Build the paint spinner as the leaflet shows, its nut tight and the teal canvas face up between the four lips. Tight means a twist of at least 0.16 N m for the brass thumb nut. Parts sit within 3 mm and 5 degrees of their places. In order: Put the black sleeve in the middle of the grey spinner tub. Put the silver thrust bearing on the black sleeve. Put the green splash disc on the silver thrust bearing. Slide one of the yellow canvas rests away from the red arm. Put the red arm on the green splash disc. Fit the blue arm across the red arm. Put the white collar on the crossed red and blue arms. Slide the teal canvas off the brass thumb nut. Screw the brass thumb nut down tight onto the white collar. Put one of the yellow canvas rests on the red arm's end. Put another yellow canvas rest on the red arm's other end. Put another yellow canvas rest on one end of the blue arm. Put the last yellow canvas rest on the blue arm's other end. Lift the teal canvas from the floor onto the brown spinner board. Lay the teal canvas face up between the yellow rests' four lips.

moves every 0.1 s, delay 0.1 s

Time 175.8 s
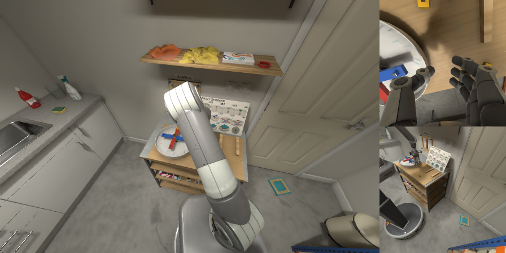C547 R524699391501600498584498446038t500468676i530529678m500530678r470529678e497558330

R539513465501507500500
R539512466500507500500
R539512466500507501500
R538512467501507501500
R535512468500507500500
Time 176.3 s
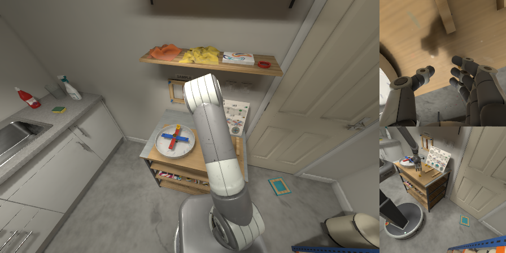C547 R545706372500600500576500435038t500468676i530529678m500530678r470529678e511553332

R527509475500505500500
R517506484500503500500
R509503492500502500500
hold
hold
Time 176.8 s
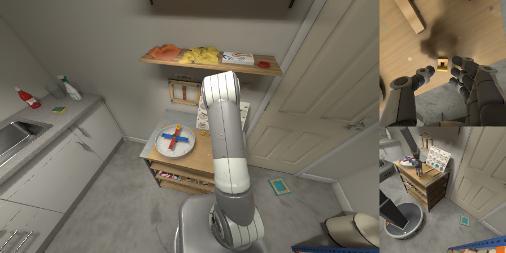C547 R556710362499600500571501429038t500468676i530529678m500530678r470529678e523551335

hold
hold
R500505500
R500511500500500499500
R500517500
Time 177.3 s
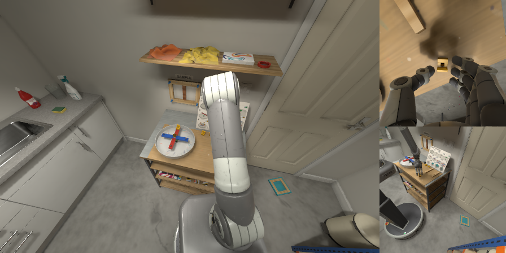C547 R556711362500600500571500429038t500468676i530529678m500530678r470529678e524552335

R500521500
R500517500
R500511500
R499505500
hold
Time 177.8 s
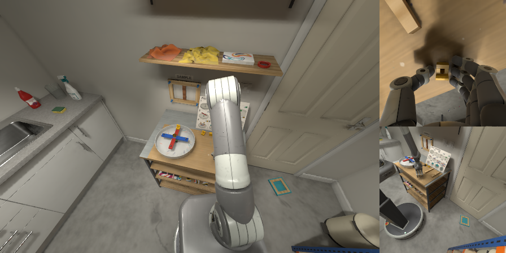C547 R556720362500600500571500429038t500468676i530529678m500530678r470529678e527558341

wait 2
Rt500508500i500492500m500491500r500491500
Rt500502500i500499500m500498500r500498500
Rt500507498i500497499m500496499r500496499
Rt500512496i500494498m500494498r500494498
Rt500512496m500493498
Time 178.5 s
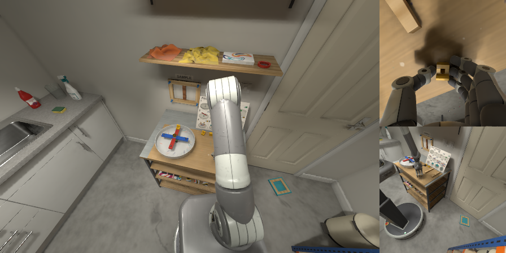C547 R556720362500600500571500429030t500472676i530526678m500526678r470525678e528558341

hold
Ri500497500m500491498
Rt500506499r500498500
hold
Rt500507499i500499500m500489497
